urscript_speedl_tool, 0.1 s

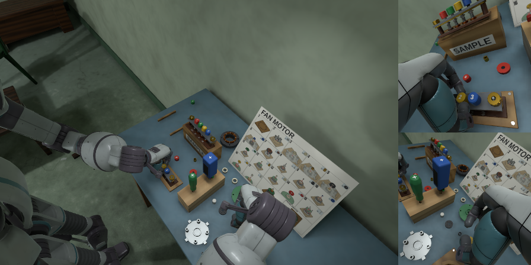R 101 798 298, -29 95 -10, 31 20 93, 8, tips 24 38 133, 26 78 136, 9 54 92. L -169 950 559, 0 100 1, -43 0 -90, 6, tips 24 -39 133, 27 -74 135, 9 -55 81. Base. Camera 999, -1 79 62, 100 2 0

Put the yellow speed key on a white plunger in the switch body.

speedl(in_tool([0.000, 0.000, 0.000, 0.00, 0.00, 0.00]), a=5) # right
rq_move(239) # right
set_thumb([0.000, 0.000, 0.000]) # right
set_index([0.000, 0.000, 0.000]) # right
set_middle([0.000, 0.000, 0.000]) # right
speedl(in_tool([0.000, 0.000, 0.000, 0.00, 0.00, 0.00]), a=5) # left
rq_move(247) # left
set_thumb([0.003, 0.013, 0.005]) # left
set_index([0.000, -0.010, 0.010]) # left
set_middle([0.000, 0.000, 0.000]) # left
set_base([0.000, 0.000, 0.00])
